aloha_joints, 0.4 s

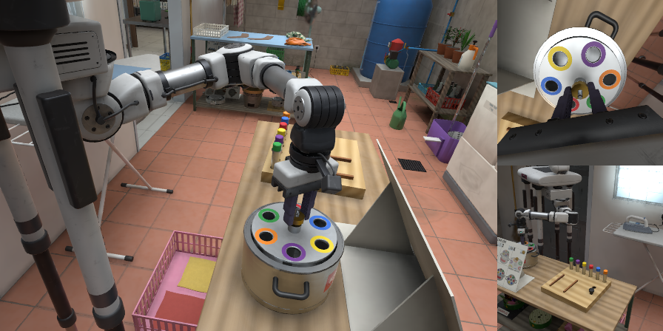R joints 11 99 83 115 79 93 -12, 399 -410 175, 0 1 -100, -91 42 0, 29. Torso joints 637. Base. Camera -50 -595 570, 70 48 -52, 60 -80 7
[0.189, 1.719, 1.450, 2.001, 1.384, 1.623, -0.203, 0.26, 0.637, 0.000, 0.000, 0.000]

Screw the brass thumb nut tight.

[0.194, 1.668, 1.423, 2.003, 1.417, 1.664, 0.687, 0.19, 0.637, 0.000, 0.000, 0.000]
